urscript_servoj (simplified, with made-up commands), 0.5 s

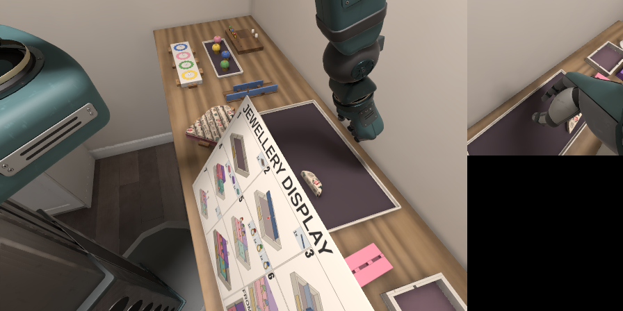R joints 46 55 101 -2 72, 493 -396 1004, 54 26 -80, -21 -88 -43, 18, tips 15 23 125, 15 70 126, 7 43 74. Torso joints 874. Base. Camera 29 -375 1396, 49 34 -80, 54 -84 -2
servoj([0.8032, 0.9615, 1.7585, -0.0346, 1.2646])
rq_move(206)
set_thumb([0.015, 0.023, 0.125])
set_index([0.015, 0.070, 0.126])
set_middle([0.007, 0.043, 0.074])
set_torso([0.874])
set_base([0.000, 0.000, 0.0000])

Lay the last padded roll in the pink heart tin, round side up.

servoj([0.8165, 0.9946, 1.6635, 0.2909, 1.6231])
rq_move(207)
